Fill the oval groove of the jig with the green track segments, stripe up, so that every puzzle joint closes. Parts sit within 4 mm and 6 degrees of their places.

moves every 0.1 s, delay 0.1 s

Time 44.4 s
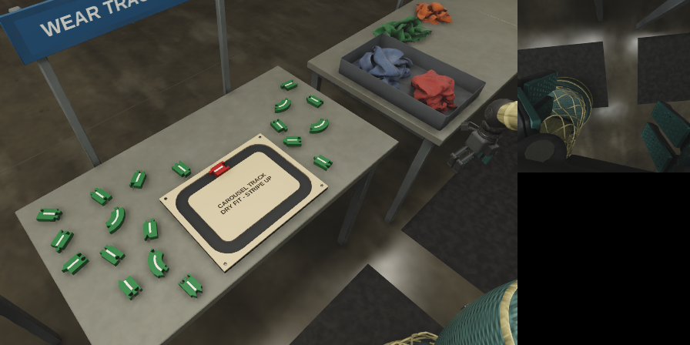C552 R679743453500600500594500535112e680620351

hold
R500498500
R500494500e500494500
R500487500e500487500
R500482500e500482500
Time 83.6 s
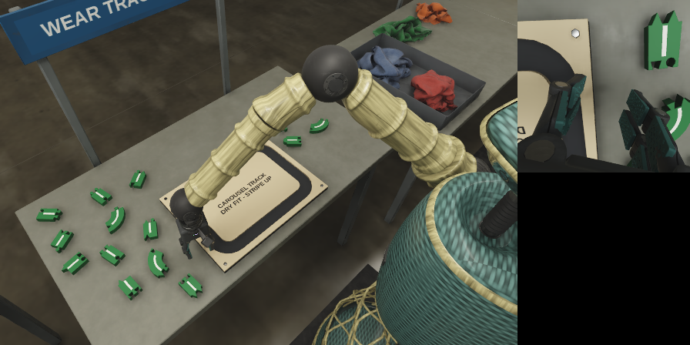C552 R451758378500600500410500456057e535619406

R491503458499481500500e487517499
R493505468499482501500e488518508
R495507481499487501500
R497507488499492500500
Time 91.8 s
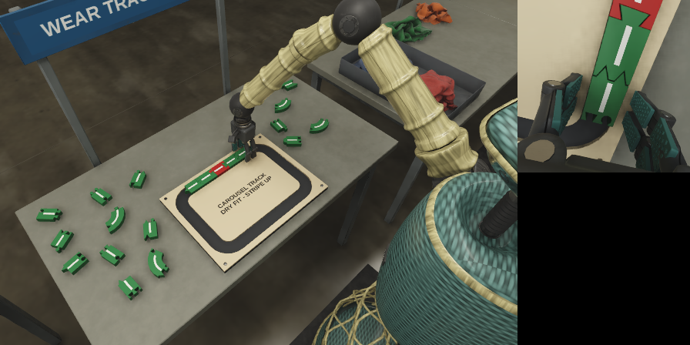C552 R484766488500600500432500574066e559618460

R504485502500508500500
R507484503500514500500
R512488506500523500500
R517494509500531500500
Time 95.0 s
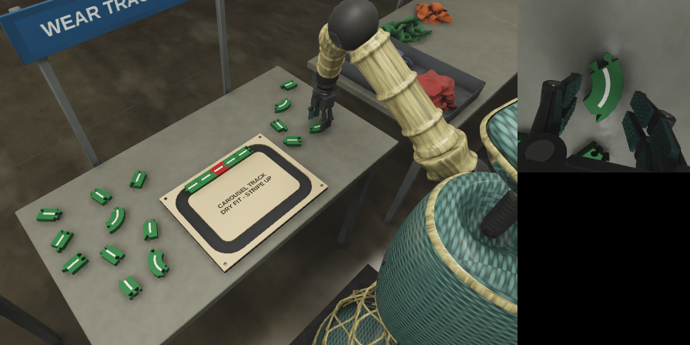C552 R561763528500600500553500415066e554615449

hold
R499503500
R499507500
R499511500
R499512499
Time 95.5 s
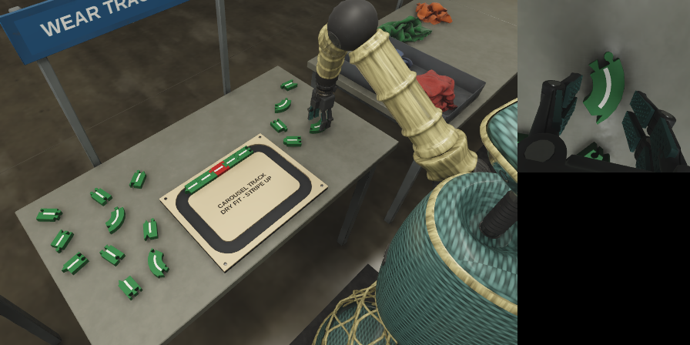C552 R561764528500600500553500415066e553615450

R500511499
R500507499
R500503500
hold
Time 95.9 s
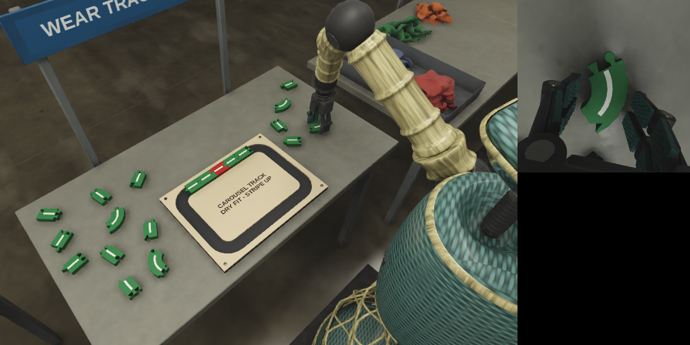C552 R561769528500600500553499415066e553618453

hold
R500500499500499500477
hold
R500499500
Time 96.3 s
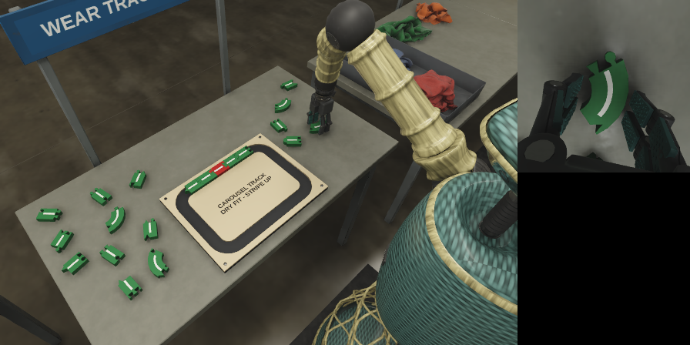C552 R561769528500600500553499415056e553618453

hold
R500498500
R499493499
R499486499501497501500
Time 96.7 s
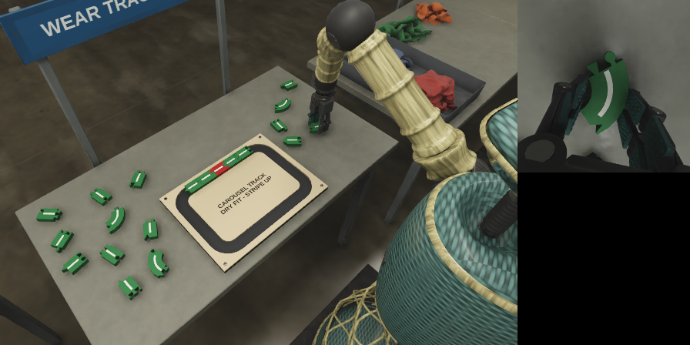C552 R561769528500600499554499416051e553618453

R496478497501491501500
R493474495500484500500
R486478492500476499500
R480486489500469499500
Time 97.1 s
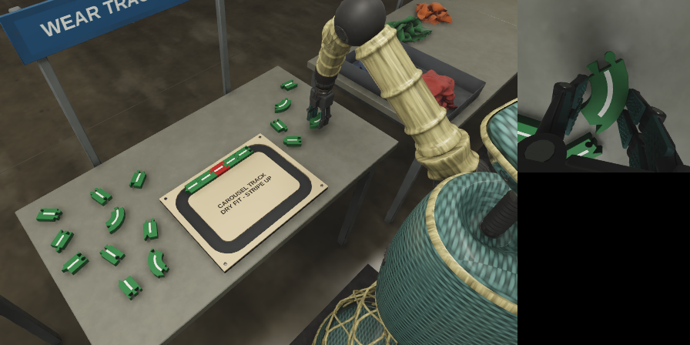C552 R557759526500600500572501431051e558610447

R473494485499464500500e508489494
R468498483499462500500
R465499481500462500500
R462499479500462501500
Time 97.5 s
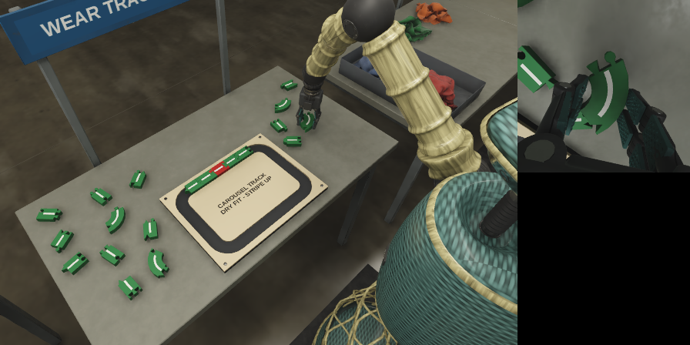C552 R546757520500600500596500474051e560607445

R462499479500463501500
R462499479500463500500
R462500479500462500500
R462500479500462501500
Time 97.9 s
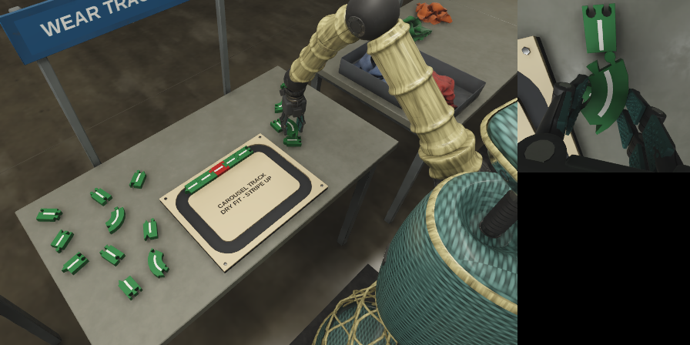C552 R529757511500600500595499531051e561605443

R462499479499463501500
R463499480499463500500
R464500481500462500500e498504503
R468501482500463501500e499504506
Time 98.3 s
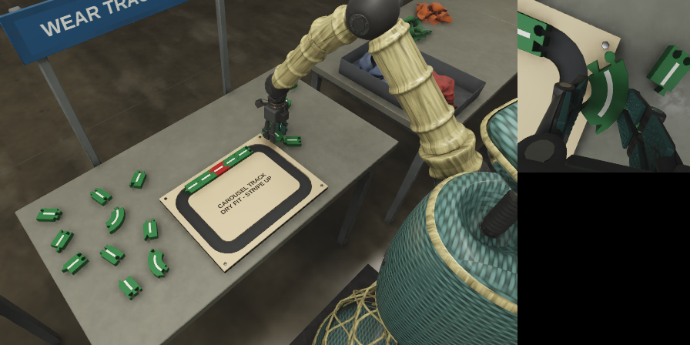C552 R512757502500600500562500578051e562605444

R474502485500465501500e502504511
R480503489500468501500e504505514
R487504493500475500500
R492505496500484500500
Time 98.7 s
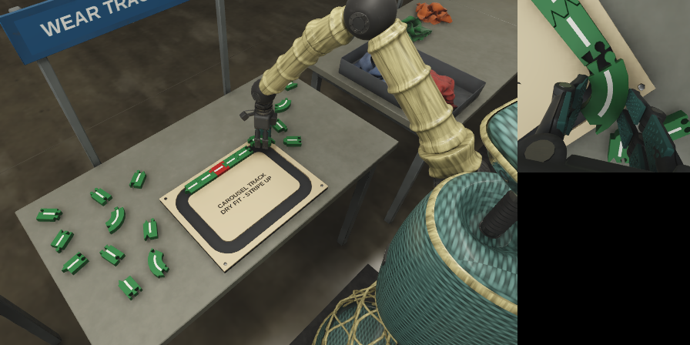C552 R502758496500600500515500599051e562607448

R496504497500492501500
R499502499500497501500
hold
hold
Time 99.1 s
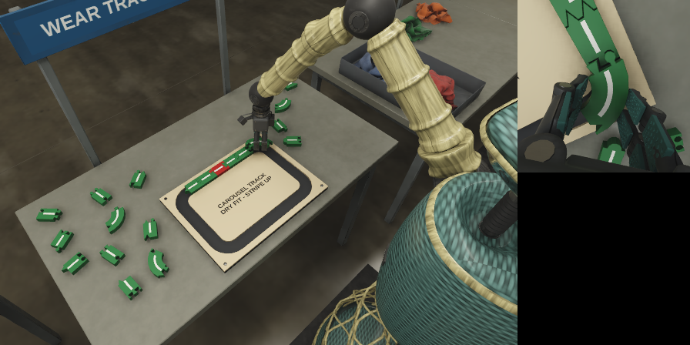C552 R500760495499600500504500600051e562608450

R500501499
R500503499
R500504500
R500504500
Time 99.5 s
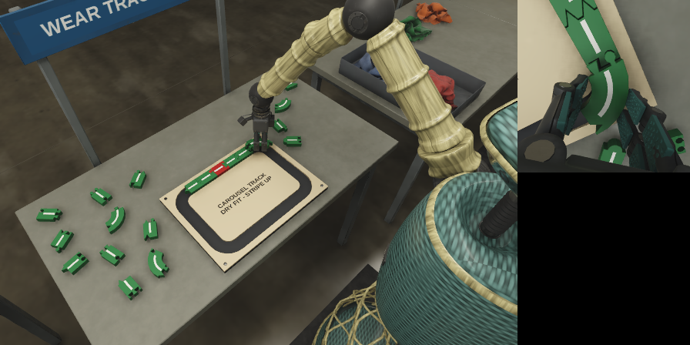C552 R500761495499600500504500600051e561609451

R500506499
R500507499
R500508500
R500508500
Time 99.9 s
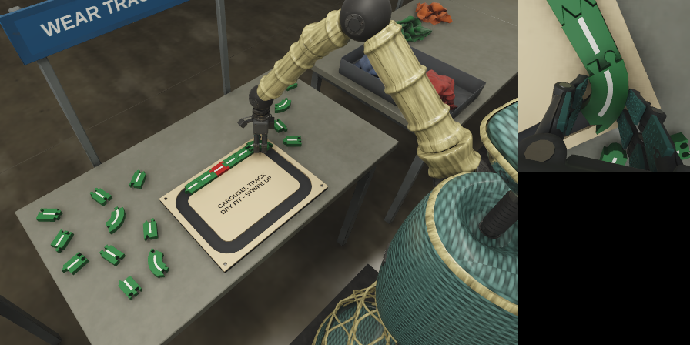C552 R500764495499600500504500600051e560611452

R500506500
R500504499
hold
hold
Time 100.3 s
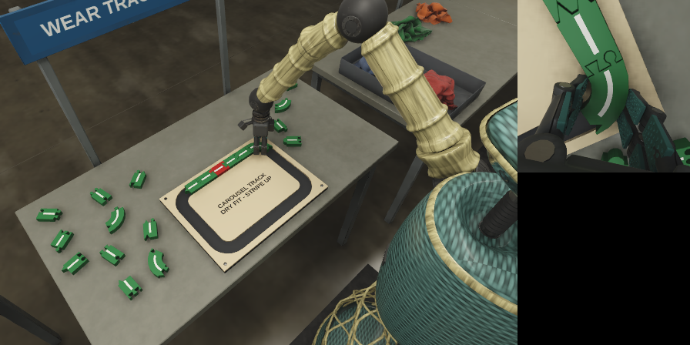C552 R500766495499600500504500600051e559612453

R500500500
hold
R500500500500500500529
hold
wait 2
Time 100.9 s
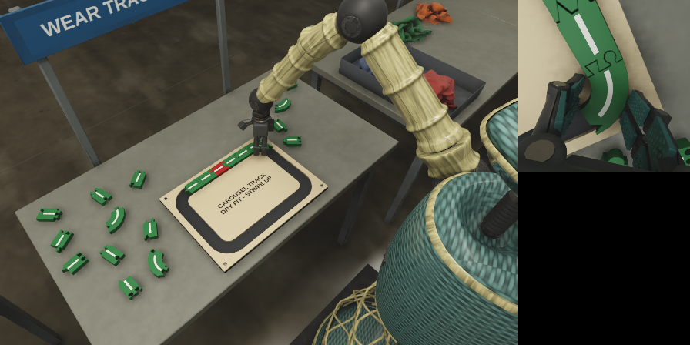C552 R500766495499600500504500600069e559612453

R500499499
R500493499
R501485499
R506475495
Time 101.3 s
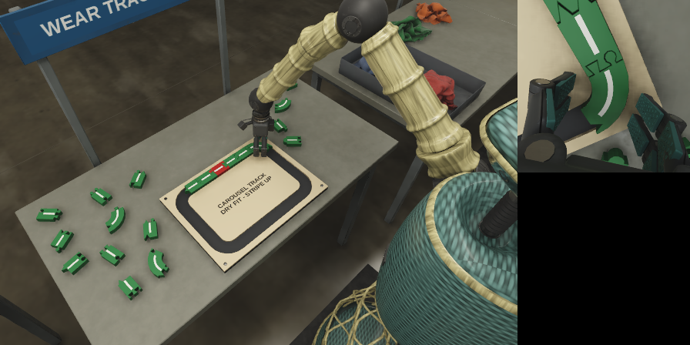C552 R500765495499600500504500600080e560611452

R512466491
R517459487
R520457485
R521459485
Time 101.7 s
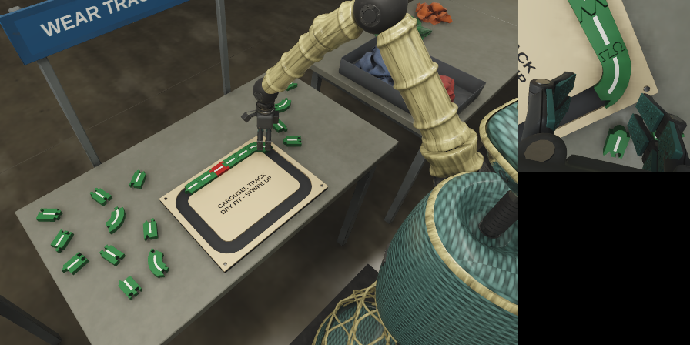C552 R505751491499600500504500600080e568601446

R520464486
R515472489
R510482492
R505491496
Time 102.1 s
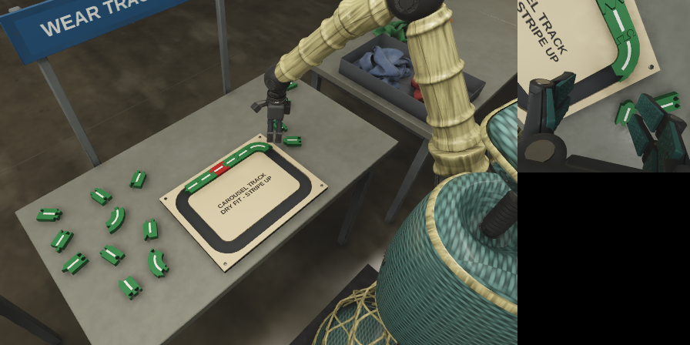C552 R513736486499600501504499600080e581590438

hold
hold
hold
hold
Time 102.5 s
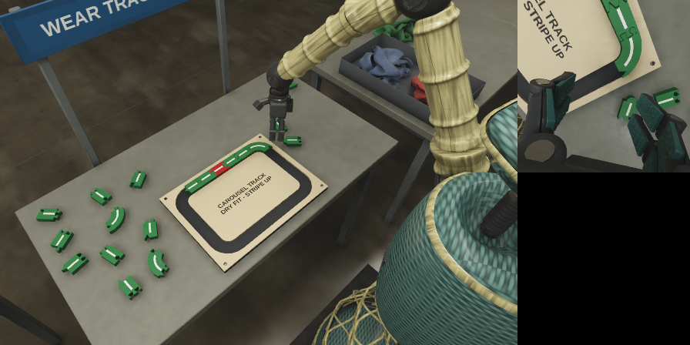C552 R514733485499600500504500600080e583588437

B500500505
B500500515
B500500526
R498500498500500499500 B500500536
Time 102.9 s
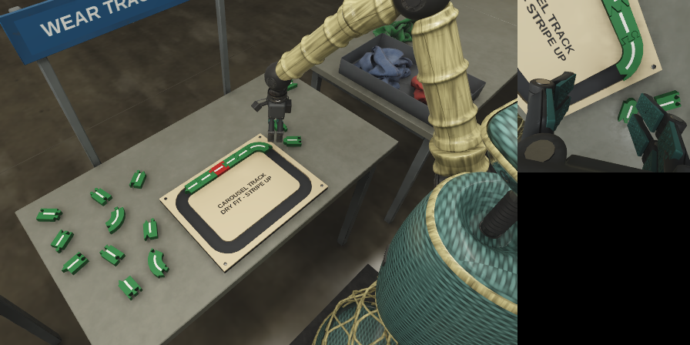C552 R510733481499600500501500600080e579589435

B500500545
B500500553
B500500560
R499500499 B500500567
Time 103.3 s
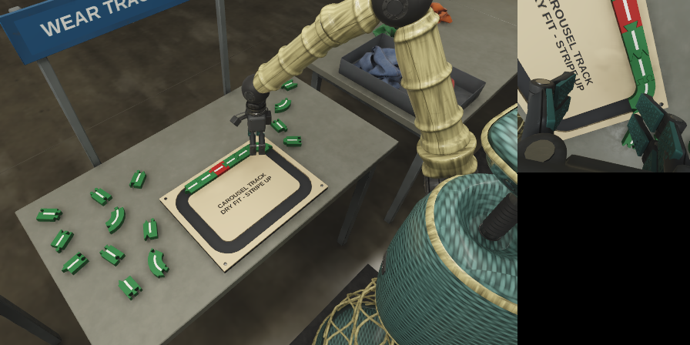C552 R493734465500600500489500599080e568589428

B500500572
B500500575
R500499499 B500500578
B500500579
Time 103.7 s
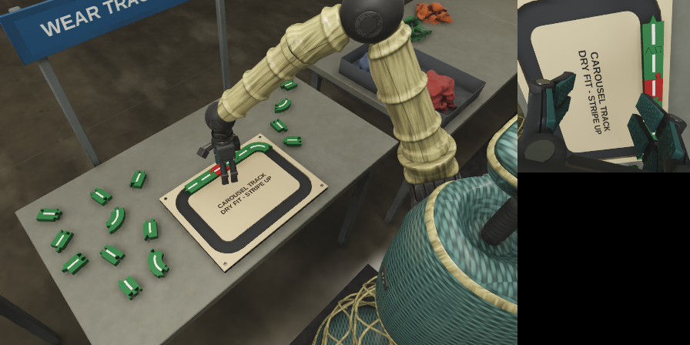C552 R469734432500600500467500595080e550589412

B500500577
B500500575
B500500572
B500500567
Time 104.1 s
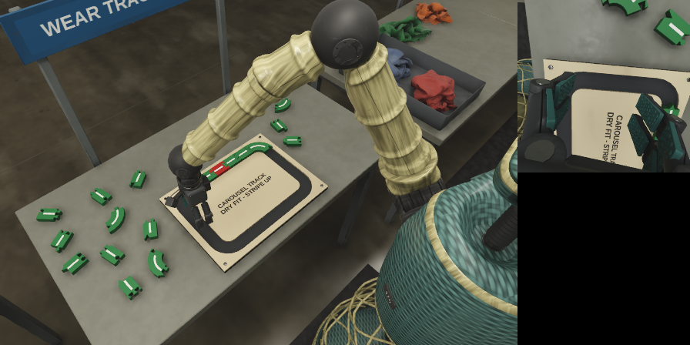C552 R451734391500600500446500584080e535589391

B500500560
B500500553
R501500501 B500500544
B500500535
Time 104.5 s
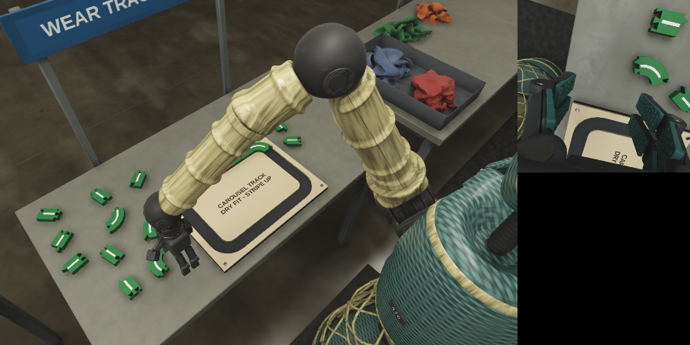C552 R444734353500600500430500571080e526589369

R501499501 B500500526
R501499501 B500500515
R501500502 B501500505
R500500502 B508500500
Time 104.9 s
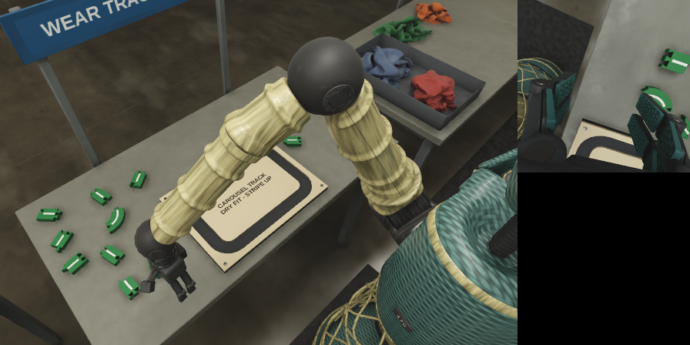C552 R444733341500600500425500567080e525589363

B518500500
B528500500
B538500500
B547500500
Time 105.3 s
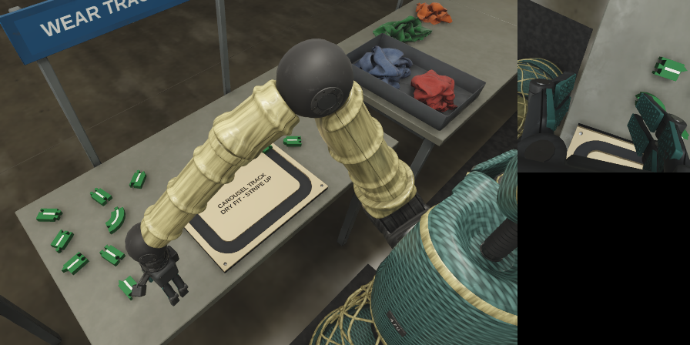C552 R436733337500600500425500566080e514589358

B554500500
B559500501
B562500501
B563500501
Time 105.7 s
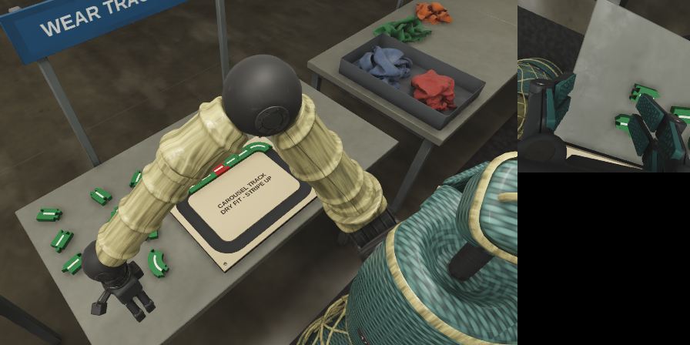C552 R417734328500600500425500566080e497589350

B561500501
B558500501
B553500501
B546500501
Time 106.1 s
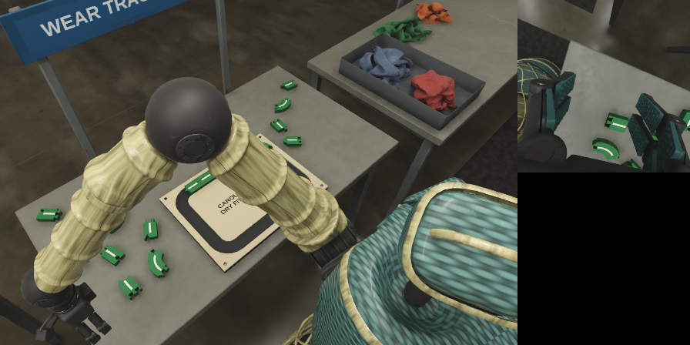C552 R393734315500600500425500566080e473589337

B538500501
B527500500
B516500500
B506500499
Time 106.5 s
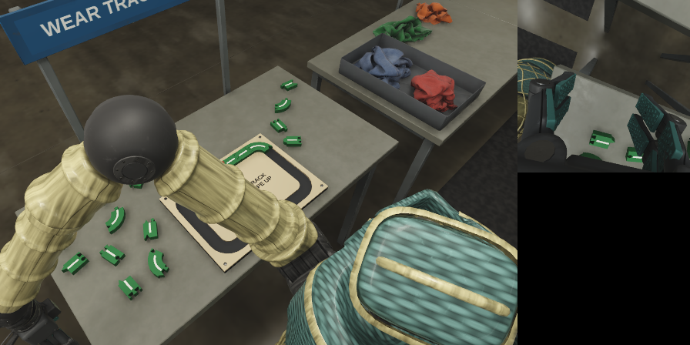C552 R377734307500600500425500566080e458589330

B500500491
B499500478
R501500502 B500500465
B500500453
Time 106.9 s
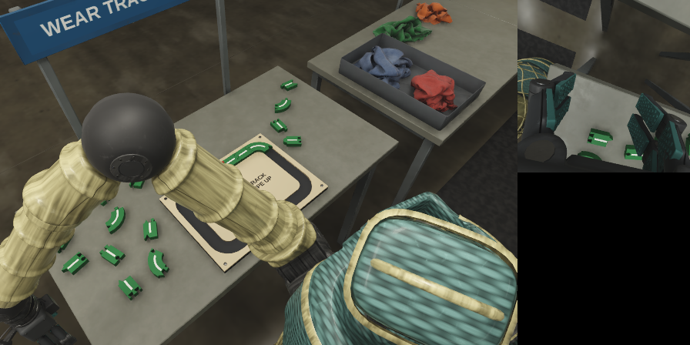C552 R377733312500600500427500568080e458589332

R500500502 B500500443
B500500436
B499500430
R500500500500501500500 B499500426
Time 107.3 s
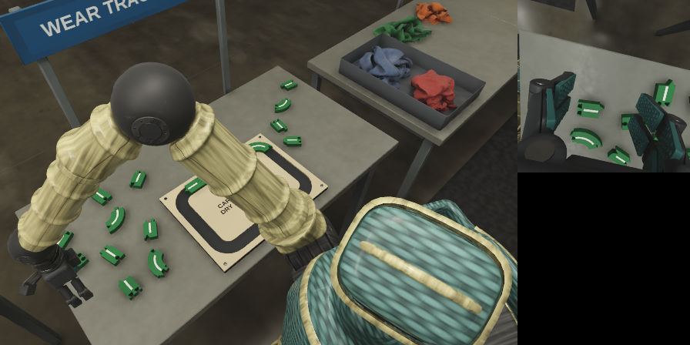C552 R380734343500600500439500579080e464589350

B500500426
R501499500 B500500429
B500500433
B500500440
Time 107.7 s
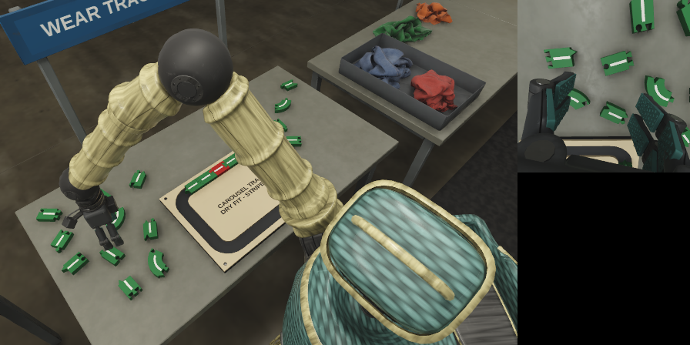C552 R394734383500600500459500591080e476589371

R500500499 B500500449
R499500498 B500500460
B500500472
B500500486
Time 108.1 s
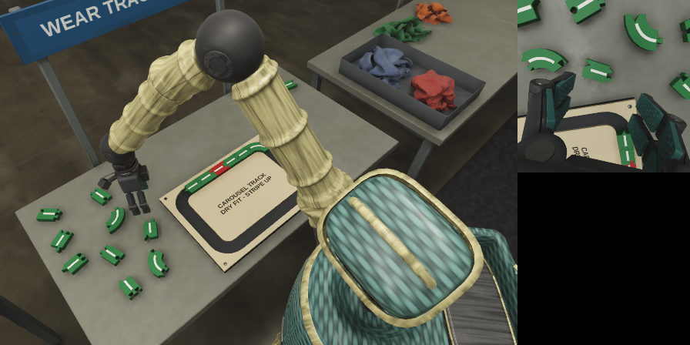C552 R409734409500600500474500597080e488589384

R499500498500499500500
hold
hold
hold
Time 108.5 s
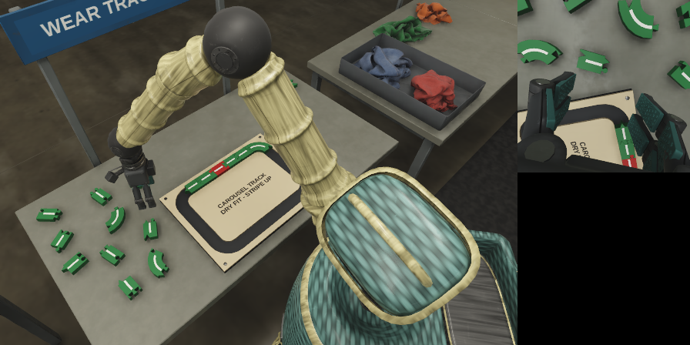C552 R411734413500600500476500597080e490589386

hold
R498501500500498500500
R495502500500495500500
R488506500500487500500
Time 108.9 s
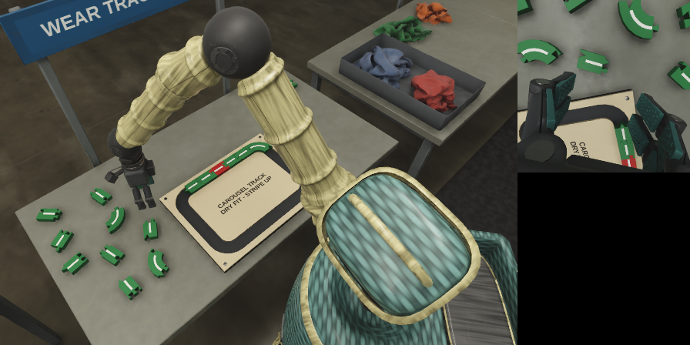C552 R411734413500600500475500597080e490589386

R480510500500479500500
R469516501500472500500
R461522502500466500500
R455526502500464501500
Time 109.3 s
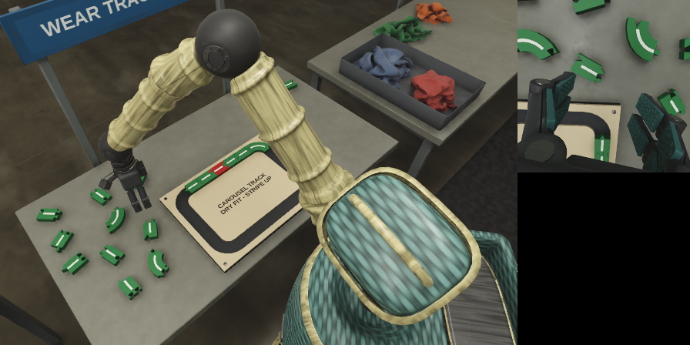C552 R402738413500600500447500585080e484594394

R454527501500464501500
R459526501500465501500
R466523501500468501500
R476518501500476501500
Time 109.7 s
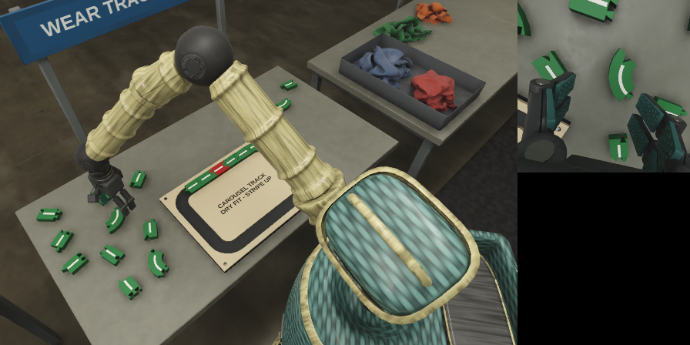C552 R383750413501600500411501545080e471610407

R485512500500484501500
R493507499500492501500
R498503499500497501500
hold
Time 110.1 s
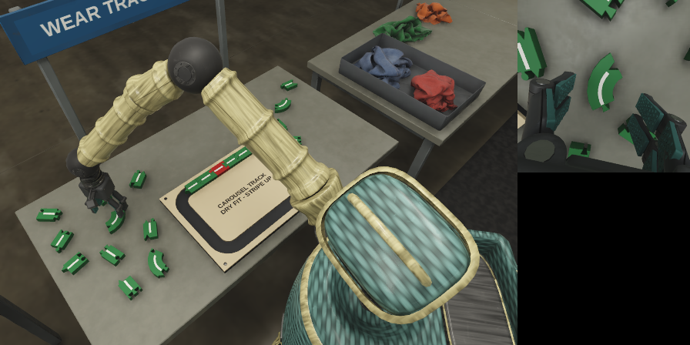C552 R375756414500600500402500520080e465618413

hold
R501502499500501500485
R502506498
R502511498
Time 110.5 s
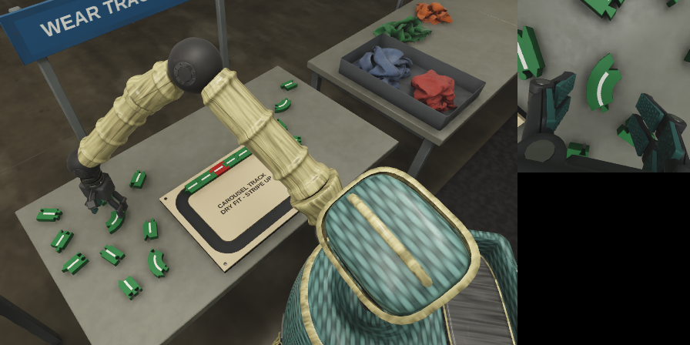C552 R375757414500600500402500520078e465619413

R501515498
R501518499
R501520499
R500518500
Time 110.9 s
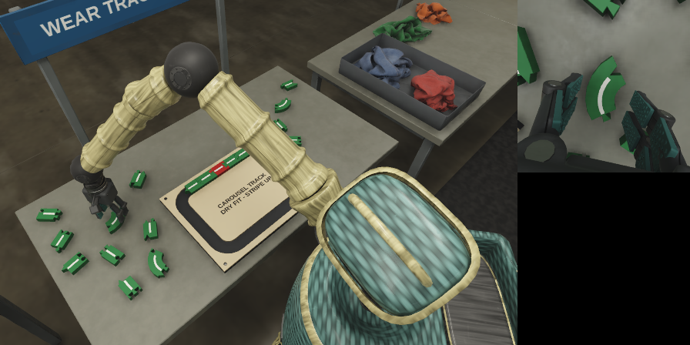C552 R376763413500600500402500520065e462622413

R500512500
R500506499
hold
hold
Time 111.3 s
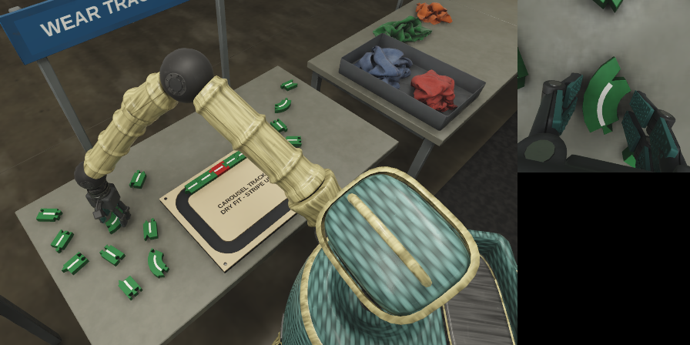C552 R376769413500600500402500520065e460625413

hold
R501500500500500500477
hold
hold
hold
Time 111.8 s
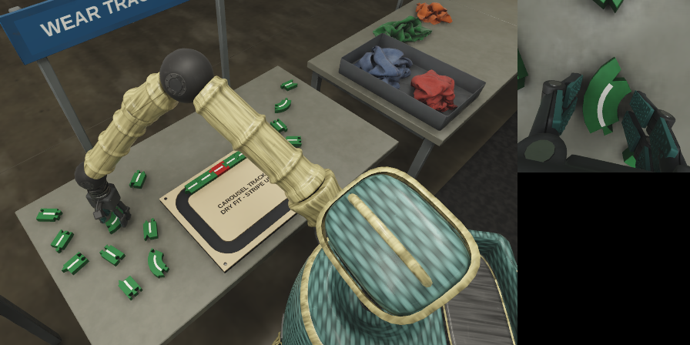C552 R376769413500600500402500520065e460625413

hold
hold
R500498500
R500492500500501500500
R501485500500503500500
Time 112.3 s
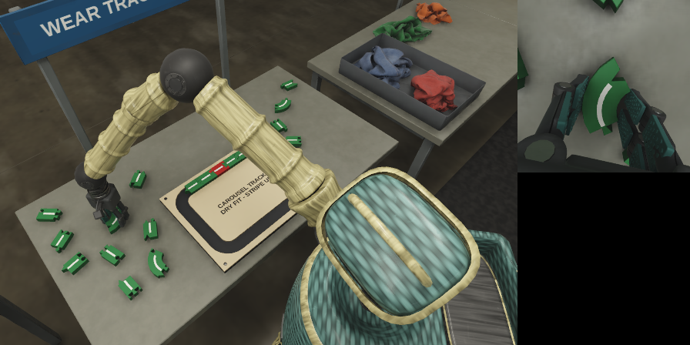C552 R376769413500600500402500520051e460625413

R503478500500508500500
R506475501500515500500
R510479503500524500500
R514487504500530499500
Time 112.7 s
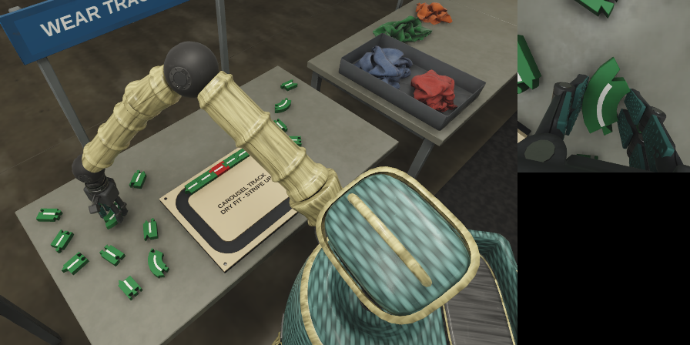C552 R377761414500600500405500532051e464619411

R519494506501534499500
R523498507501536500500e503484475
R526499507500536500500e504486477
R527499508500536500500
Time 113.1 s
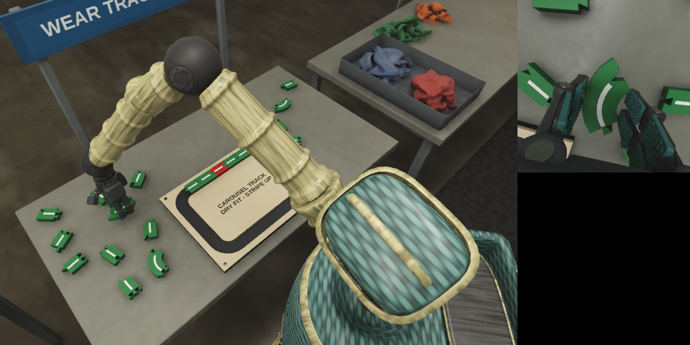C552 R387757417500600500439500579051e467610400

R527499509500536499500
R527499509500536499500
R527500508500536499500
R528500508501536500500
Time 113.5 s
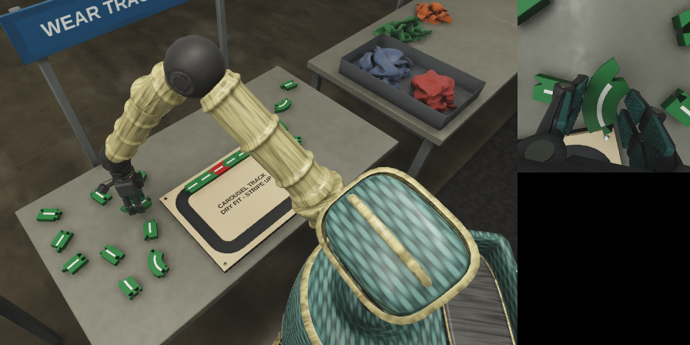C552 R397757420500600500483500599051e469606394

R528499508501536500500
R527499508500536500500
R527499508500536499500
R527500508500535499500
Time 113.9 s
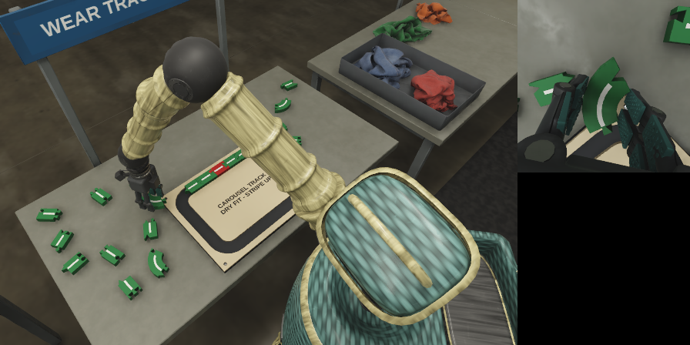C552 R409757424499600500538500592051e471602386

R527500508500536500500
R527499508500536500500
R526499508500536500500
R523500507500535499500
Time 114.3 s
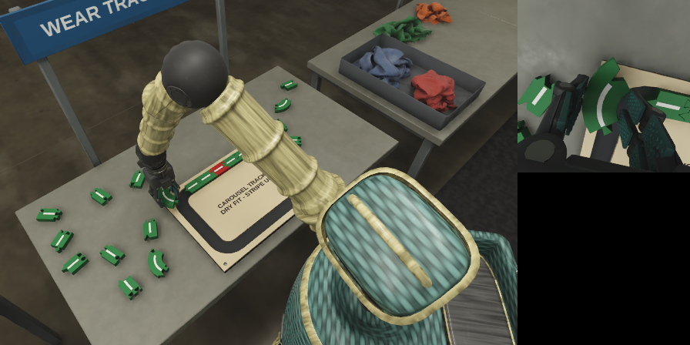C552 R421757428499600500581501558051e471601380

R519502505500534499500e491504481
R514503504500531500500
R510503502501523500500
R506503502501515499500
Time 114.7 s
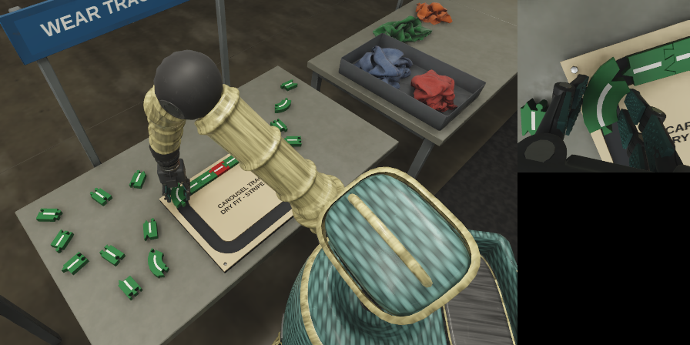C552 R430758431499600500600501510051e469601374

R503503501500508499500
hold
R500501499
hold
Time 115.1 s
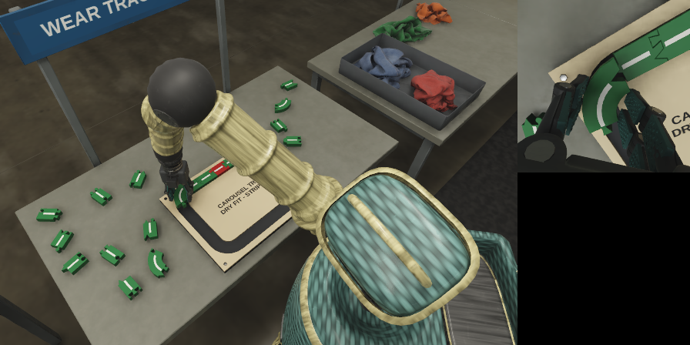C552 R431759431500600500600500495051e467603371

hold
R500499500
hold
R500501501
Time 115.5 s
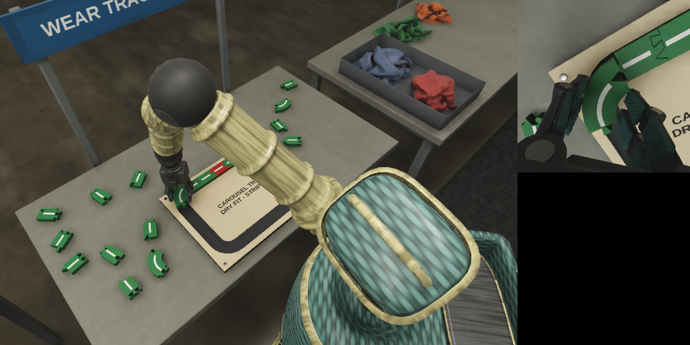C552 R431759431500600500600500495051e467603371

R500503501
R500504501
R500505501
R500506501
